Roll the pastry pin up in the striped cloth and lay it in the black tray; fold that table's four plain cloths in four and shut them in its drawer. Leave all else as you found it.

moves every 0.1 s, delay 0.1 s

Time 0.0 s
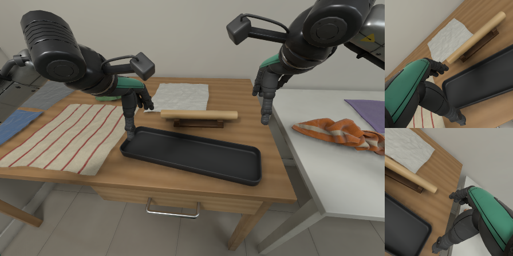C543 R541556331500600500517500598096t515488623i521606624m504606625r487607622l472604602e606543270 L467564331501600501483501402096t515512623i521394624m504394625r488393622l472396602e391558284 E510534

hold
E510500
E535500
E570501
E601501
E618501
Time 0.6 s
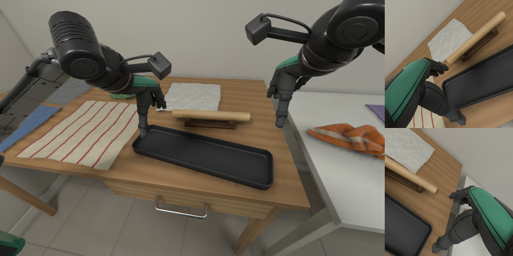C542 R557556323500600500533500594096t515488623i521606624m504606625r487607622l472604602e611543252 L484564335501600501467501406096t515512623i521394624m504394625r488393622l472396602e401558301 E519534

E615501
E592501
E557501
hold
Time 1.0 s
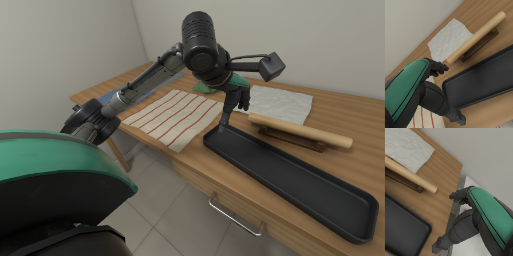C540 R591557289500600500571500570096t515488623i521606624m504606625r487607622l472604602e609544202 L531565332501600500429501430096t515512623i521394624m504394625r488393622l472396602e442559337 E545534

hold
hold
hold
hold
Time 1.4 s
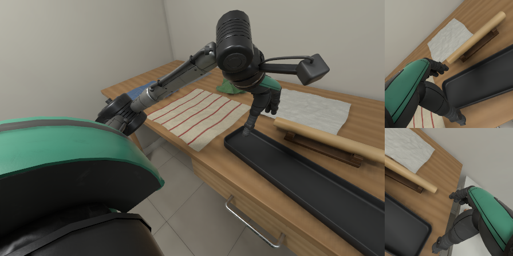C540 R594557284500600500575500566096t515488623i521606624m504606625r487607622l472604602e607544195 L537565330501600500425501434096t515512623i521394624m504394625r488393622l472396602e448559341 E549534

hold
E497500
E481502
E451506
E416510
E387513
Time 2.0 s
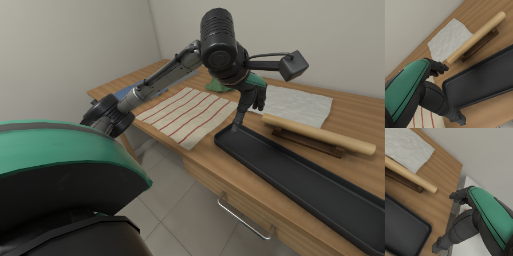C542 R585556298500600500564500577096t515488623i521606624m504606625r487607622l472604602e611543212 L521564335501600500436501423096t515512623i521394624m504394625r488393622l472396602e432558331 E540535

E371515
E371515
E387513
E418510
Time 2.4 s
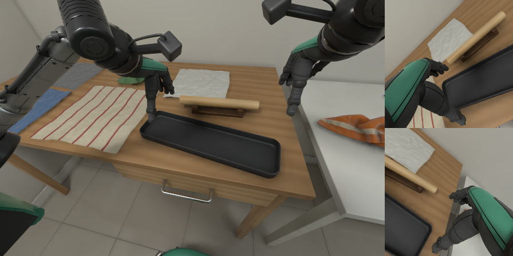C548 R541555332500600500517500599096t515488623i521606624m504606625r487607622l472604602e606542271 L467562332500600501483501401096t515512623i521394624m504394625r488393622l472396602e391556284 E509539

hold
hold
hold
hold
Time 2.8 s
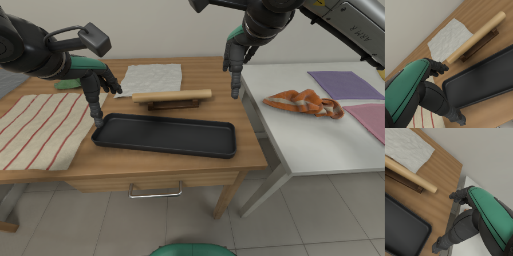C549 R524554337500600500501500600096t515488623i521606624m504606625r487607622l472604602e598541288 L451562325500600501499501400096t515512623i521394624m504394625r488393622l472396602e384556266 E500540

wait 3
R496501503t500505501i500495501m500495500r500495500l500497502 L498500500
R492503507t500510501i500490501m500489500r500490500l500492504 L495500500
R487505511500499500500t500508501i500488501m500488500r500488500l500491504 L491500500
R484507514t500506500i500495500m500495500r500495500l501493503 L489499500
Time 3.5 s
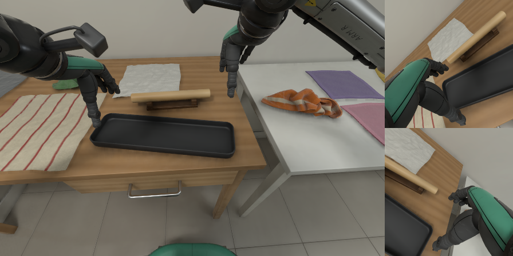C549 R522555339500600499501501600088t515495624i521597626m504598625r488599622l472599605e595541290 L450562325500600501499501400096t515512623i521394624m504394625r488393622l472396602e383555264 E500540

R479508518500499500500t500505500i500496500m500495500r500495500 L486500500
R475510522501499500500t500510501i500496500m500498500 L483500500
R472512525501499500500t500502500i500499500r500498500 L481500500
R469513527501498500500t500507500i500497500m500498500 L480500500
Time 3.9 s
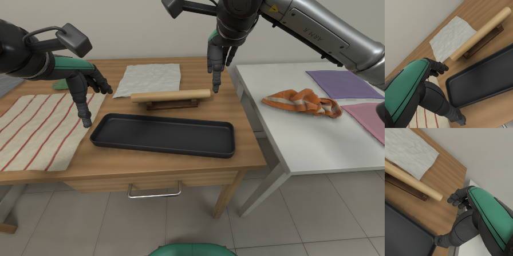C549 R513559348500600499499501600073t515504625i521591626m504593625r488593622l473594607e586542295 L443562325500600501499501400096t515512623i521394624m504394625r488393622l472396602e379552257 E500540

R468513528t500498500i500501500m500499500l500499501 L479500500
R468512528 L479500499
R469513528501498500500t500496500l499500500 L479501499
R469513528 L479501500
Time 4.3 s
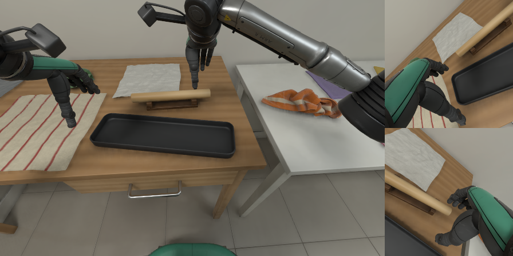C549 R500565360501600499497501600074t515503625i521592626m504592625r488593622l473593608e573541299 L435562325500600501499501400096t515512623i521394624m504394625r488393622l472396602e374545247 E500540

R470515527501498501500l500501500 L480500501
R471517525 L481499501
R475522521501499501500 L484500501
R480525516501499500500 L487499502
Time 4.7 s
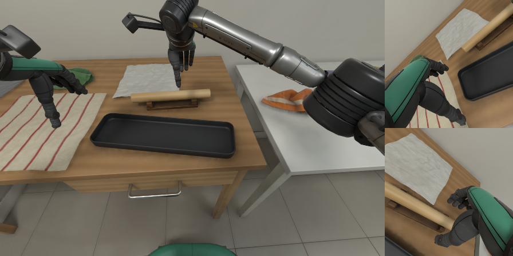C549 R487572371500600499494501600075t515502625i521592626m504592625r488593622l472594607e559542301 L427563326500600501499501400096t515512623i521394624m504394625r488393622l472396602e372531236 E500540

R486525512501499500500 L490499502
R489522510e485511498 L492500502499500500500
R491517507500499501500 L494500501
R493512504 L495500501
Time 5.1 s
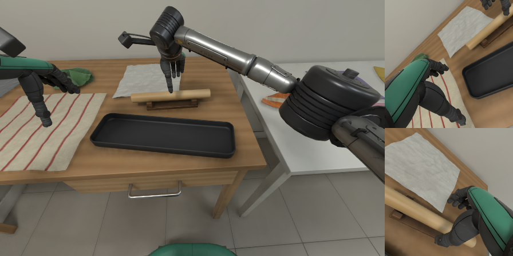C549 R481582376500600500493500600075t515502625i521592626m504592625r488593622l472594607e551546301 L423563327500600500498500400096t515512623i521394624m504394625r488393622l472396602e372527234 E500540

R497505502
R500501500501500500500
hold
R500500500
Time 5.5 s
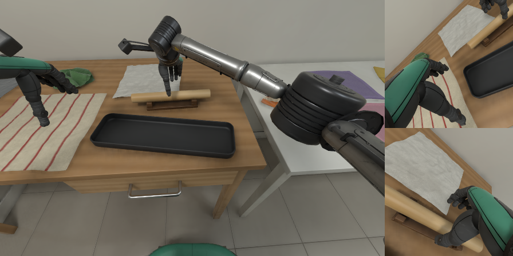C549 R480584377500600500492500600075t515502625i521592626m504592625r488593622l472594607e551546301 L422563327500600500499500400096t515512623i521394624m504394625r488393622l472396602e372526233 E500540

hold
R500501500
R501507499
R501513498
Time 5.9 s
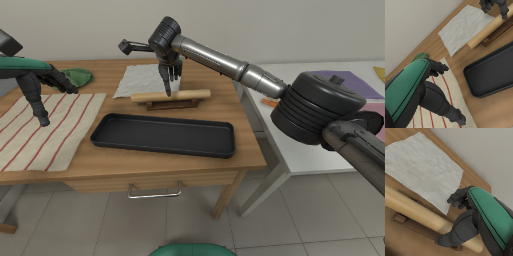C549 R480585377500600500492500600075t515502625i521592626m504592625r488593622l472594607e551547301 L422563327500600500499500400096t515512623i521394624m504394625r488393622l472396602e372526233 E500540

R501517498500499500500
R501518498
R501518498
R501516497
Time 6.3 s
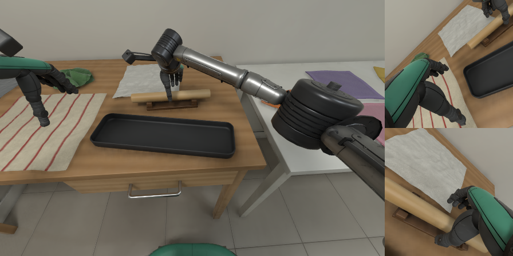C549 R480592376500600500492500600075t515502625i521592626m504592625r488593622l472594607e552550300 L422563327500600500499500400096t515512623i521394624m504394625r488393622l472396602e372526233 E500540

R501510498
hold
hold
hold
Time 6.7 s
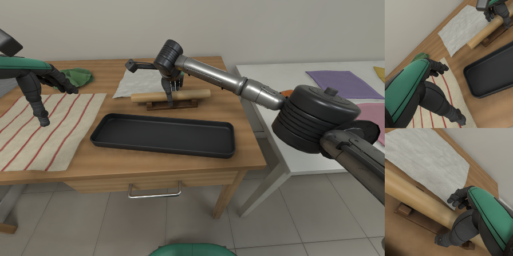C549 R481595376500600500492500600075t515502625i521592626m504592625r488593622l472594607e553551300 L422563327500600500499500400096t515512623i521394624m504394625r488393622l472396602e372526233 E500540

Rt500504500i500495500m500494500r500495500l500496501
Rt500509500i500490500m500489500r500489500l500491502
Rt500510500i500489500m500488500r500488500l500488501
Rt500510500i500489500m500488500r500488500l500487500
Rt500509500i500488500m500488500r500488500l500489500
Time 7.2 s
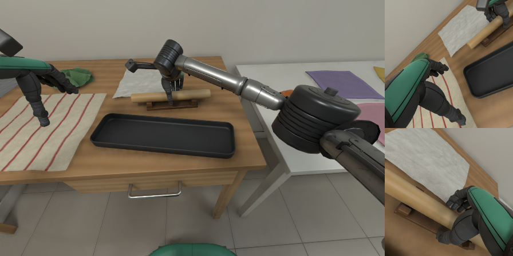C549 R481595376500600500492500600052t515512625i521580626m504578625r488580622l472580609e552551300 L422563327500600500499500400096t515512623i521394624m504394625r488393622l472396602e372526233 E500540

Rt500509500i500488500m500488500r500488500l500488500
Rt500510500i500487500m500488500r500488500l500488500
Rt500511500i500494500m500495500r500495500l500495500
Rt500502500i500496500m500499500r500494500l500495500
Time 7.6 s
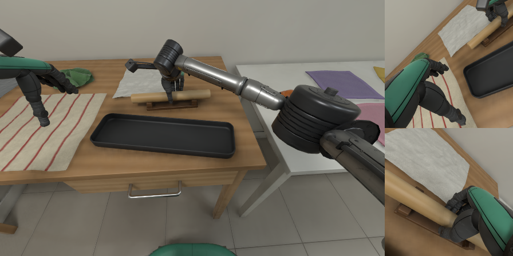C549 R481595376500600500492500600031t515520625i521566626m504566626r487567622l472567609e553551300 L422563327500600500499500400096t515512623i521394624m504394625r488393622l472396602e372526233 E500540

Rt501509498i500496499m500498499r500498499l500496500
Rt501517495i500492497m500495497r500497499
Rt502523493i500489496m500494497r500496499
Rt501522494r500497499
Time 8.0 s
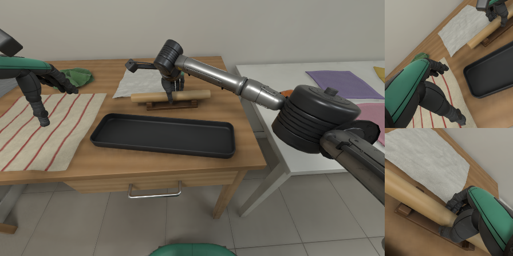C549 R481596375500600500491500600029t516522624i521566625m504566625r487566622l472564609e553551300 L422563327500600500499500400096t515512623i521394624m504394625r488393622l472396602e372526233 E500540

Rt501523494i499487497m500492498r501497499l501498500
R500499500500500500500r501496499
Rr500497499
hold
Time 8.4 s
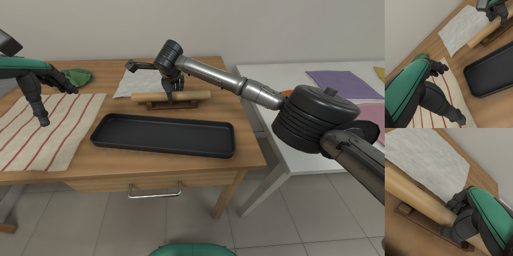C549 R481596376500600500491500600029t516522624i521565626m504565625r488565622l472563609e552551300 L422563327500600500499500400096t515512623i521394624m504394625r488393622l472396602e372526233 E500540

hold
hold
hold
hold
Rt499523494l500499500
hold
hold
R500499499
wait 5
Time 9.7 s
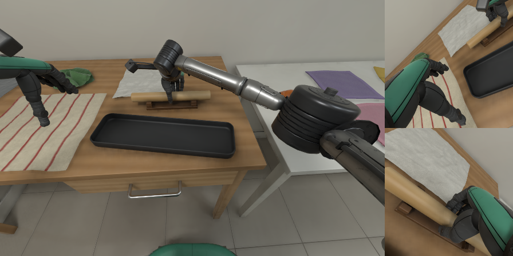C549 R481596375500600500491500600029t516522624i521565626m503565625r487565621l472562610e552551300 L422563327500600500499500400096t515512623i521394624m504394625r488393622l472396602e372526233 E500540

R500498499t498523494i500488496m501494498l500498499
hold
hold
hold
R501495500
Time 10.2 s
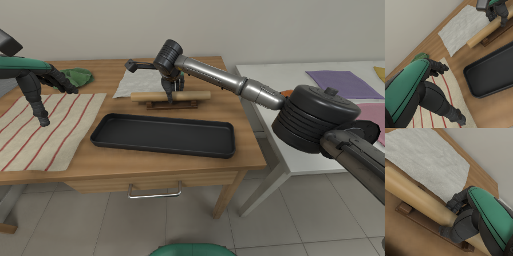C549 R481595375500600500491500600028t516522624i521565625m504565625r487565621l472562609e553551300 L422563327500600500499500400096t515512623i521394624m504394625r488393622l472396602e372526233 E500540

R501491500
R500486500
R500482499
R501477498
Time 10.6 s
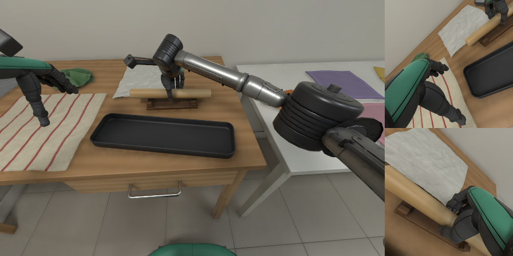C549 R481590375500600500491500600028t515522624i521565625m504565625r487565621l472562609e553549300 L422563327500600500499500400096t515512623i521394624m504394625r488393622l472396602e372526233 E500540

R502475497
R505476493
R507479487
R511482481500501500500e518500500
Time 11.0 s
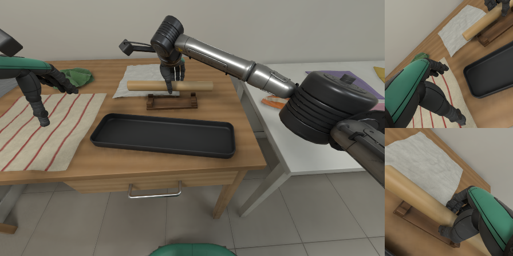C549 R483581372500600500491500600028t515522624i521565625m504565625r487565621l472562609e556545301 L422563327500600500499500400096t515512623i521394624m504394625r488393622l472396602e372526233 E500540

R513486477
R515489474499502500500
R515489474
R515489473499501500500
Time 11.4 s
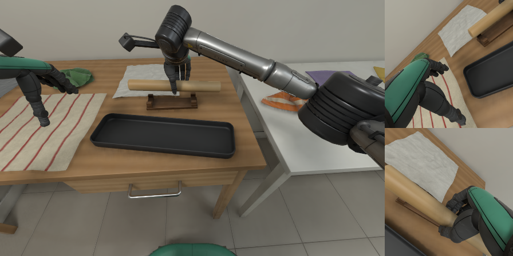C549 R488576362500600500494500600028t515522624i521565625m504565625r487565621l472562609e566546300 L422563327500600500499500400096t515512623i521394624m504394625r488393622l472396602e372526233 E500540

R515490473500501500500
R514490475
R513491478499501499500
R511492481499501499500
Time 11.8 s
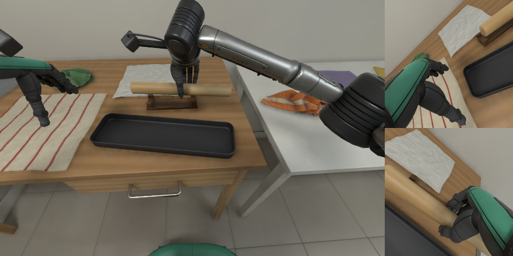C549 R494572352500600501495499600028t515522624i521564625m504565625r487565621l472562609e574546299 L422563327500600500499500400096t515512623i521394624m504394625r488393622l472396602e372526233 E500540

R509493484499501500500t498523494r501497499l501499500
R506494488
R505496491
hold
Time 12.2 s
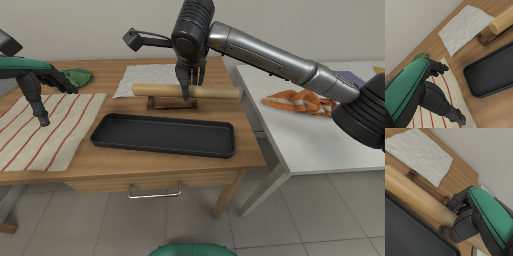C549 R497570346500600500496500600028t515522624i521564625m504565625r488566621l472562609e577545298 L422563327500600500499500400096t515512623i521394624m504394625r488393622l472396602e372526233 E500540

hold
hold
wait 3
R500499500500501500500
hold
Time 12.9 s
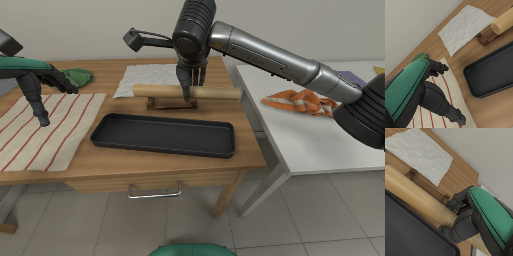C549 R497570346500600500496500600028t515522624i521564625m504565625r488566621l472562609e577545298 L422563327500600500499500400096t515512623i521394624m504394625r488393622l472396602e372526233 E500540

hold
L500498499
R500493499e501490499 L500494499e500497499
R500485498501500500500e503474497 L500486499501500500500e499494500
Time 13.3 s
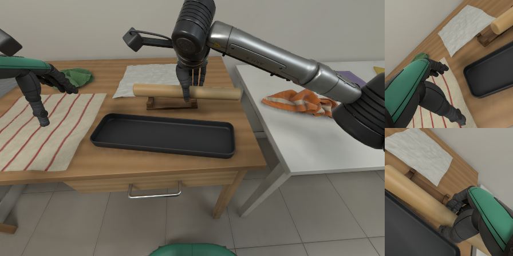C549 R497570346500600499497501600028t515522624i521564625m504565625r488566621l472562609e577545298 L422562327500600500499500400096t515512623i521394624m504394625r488393622l472396602e372526233 E500540

R500476499e504461494 L500478499e499492502
R500472498e503457493 L500472498e499495505
R500471499e502460493 L500473498e500499507
R500476500e501467494 L501478500e500500507
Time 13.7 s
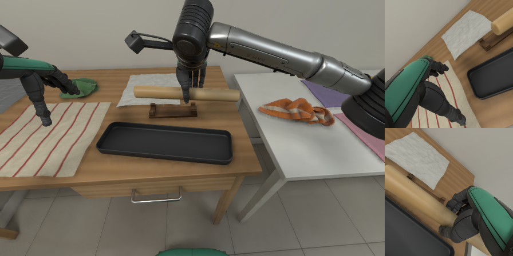C547 R497568350500600501497499600028t515522624i521564625m504565625r488566621l472562609e579538300 L422561331500600501499501400096t515512623i521394624m504394625r488393622l472396602e372534239 E500540

R500479501e501471494 L501480501e501498507
R500481500e500472494 L500480501e502496505
R500480500e500471494 L500481500e502493504
R500479500e500469494 L500480499e503491504
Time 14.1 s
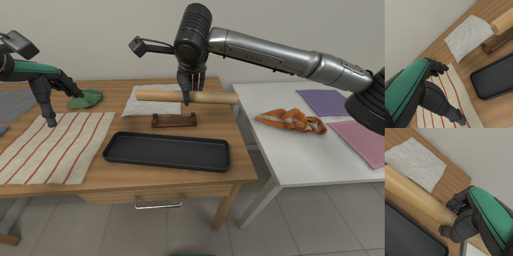C545 R497570354500600500497500600028t515522624i521564625m504565625r488566621l472562609e579535301 L422563335500600501499501400096t515512623i521394624m504394625r488393622l472396602e373542245 E500540

R500481500e500470494 L500482500e502488503
R500488500e501476495 L500489501499500500500e502488501
R501496500499500500500e501487497 Le501495501
hold
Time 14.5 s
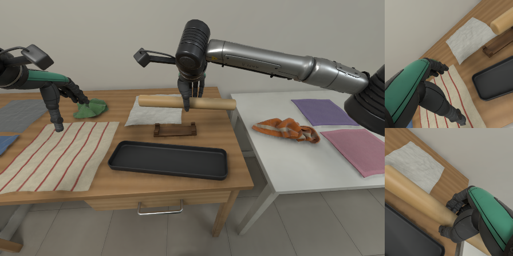C543 R497573357500600500497500600028t515522624i521564625m504565625r488566621l472562609e579534302 L422566338500600500499500400096t515512623i521394624m504394625r488393622l472396602e374546249 E500540

hold
hold
hold
R500498499
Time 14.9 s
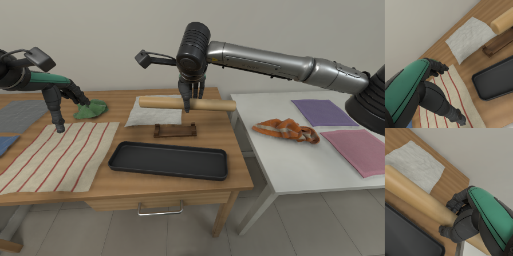C543 R497573357500600500497500600028t515522624i521564625m504565625r488566621l472562609e579534301 L422566338500600500499500400096t515512623i521394624m504394625r488393622l472396602e374546248 E500540

B500503500
B499508500
B499513500
B498518500
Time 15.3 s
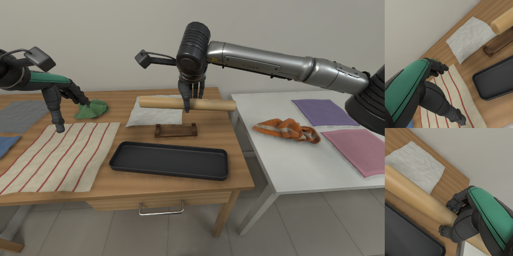C543 R497574357500600500497500600028t515522624i521564625m504565625r488566621l472562609e578534301 L422566338500600500499500400096t515512623i521394624m504394625r488393622l472396602e373546248 E500540

B498523500
B497528500
B497532500
Rt499523494r500498499l502499500 B497536500
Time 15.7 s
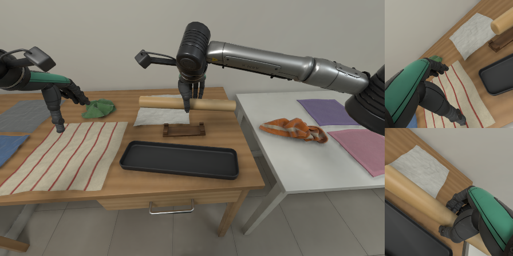C543 R497573357500600500497500600028t515522624i521564625m504565625r488566621l472562609e578534301 L422566338500600500499500400096t515512623i521394624m504394625r488393622l472396602e373546248 E500540

B496540500
B496543501
B496546501
B496549500
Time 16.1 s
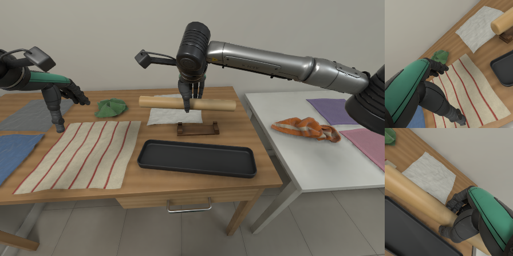C543 R497573357500600500497500600028t515522624i521564625m504565625r487566621l473562609e578534302 L422566338500600500499500400096t515512623i521394624m504394625r488393622l472396602e373546248 E500540

B495552500
B495554500
B495556500
Rt500523494l499499500 B494557500
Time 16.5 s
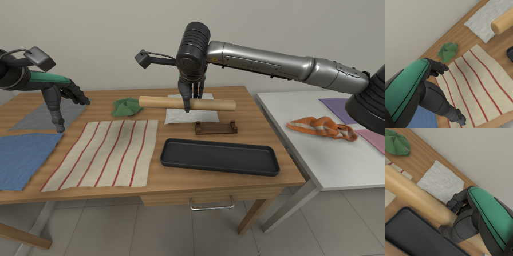C543 R497573357500600500497500600028t515522624i521564625m504565625r487566621l473562609e578534302 L422566338500600500499500400096t515512623i521394624m504394625r488393622l472396602e373546248 E500540

B494557501
B495557501
B495557500
Rl500498499 B495556500
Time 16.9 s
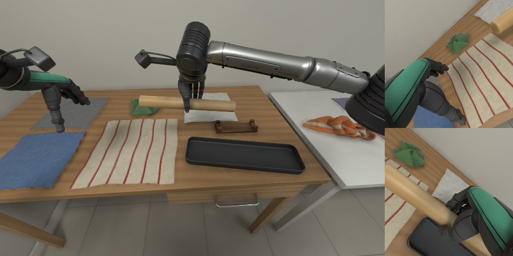C543 R497573357500600500497500600028t515522624i521564625m504565625r487566621l472562609e579534302 L422566338500600500499500400096t515512623i521394624m504394625r488393622l472396602e374546248 E500540

B495555500
B495553500
B495551500
B495549501
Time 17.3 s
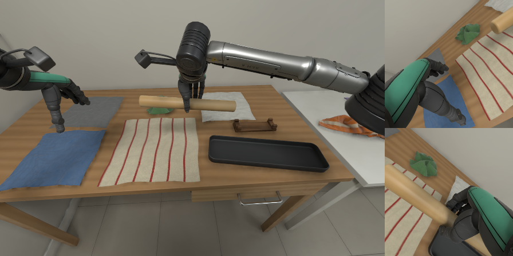C543 R497573357500600500497500600028t515522624i521564625m504565625r487566621l472562609e579534301 L422566338500600500499500400096t515512623i521394624m504394625r488393622l472396602e374546248 E500540

B496546501
B496542500
B496539500
B497535500
